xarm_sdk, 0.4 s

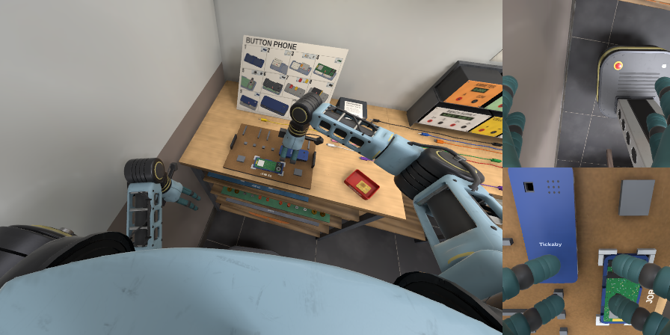R 506 -87 903, 1 5 -100, -99 15 0, 36, tips 19 -26 111, 19 26 110, -19 26 110, -19 -26 110. L 289 293 853, 0 0 -100, 0 -100 0, 112, tips 19 66 131, 19 -66 131, -19 -66 131, -19 66 131. Base. Camera 120 8 1439, 50 6 -86, 12 -99 0
right.set_servo_cartesian([506.1, -86.7, 903.4, -180.0, 2.8, -98.9])
right.set_gripper_position(274)
right.move_thumb(18.6, -26.0, 110.6)
right.move_index(18.6, 26.1, 110.5)
right.move_middle(-18.6, 25.7, 110.0)
right.move_ring(-18.6, -25.8, 110.1)
left.set_servo_cartesian([289.0, 292.7, 852.9, 180.0, 0.1, 0.0])
left.set_gripper_position(850)
left.move_thumb(18.6, 66.1, 131.0)
left.move_index(18.6, -66.1, 131.0)
left.move_middle(-18.6, -66.1, 131.0)
left.move_ring(-18.6, 66.1, 131.0)
base.move(0.0, 0.0, 0.0)

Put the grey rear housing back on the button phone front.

right.set_gripper_position(832)
right.move_thumb(18.5, -65.5, 131.3)
right.move_index(18.6, 64.2, 131.2)
right.move_middle(-18.6, 64.5, 131.7)
right.move_ring(-18.6, -64.2, 131.8)
left.set_servo_cartesian([289.0, 292.6, 852.9, 180.0, 0.1, 0.0])
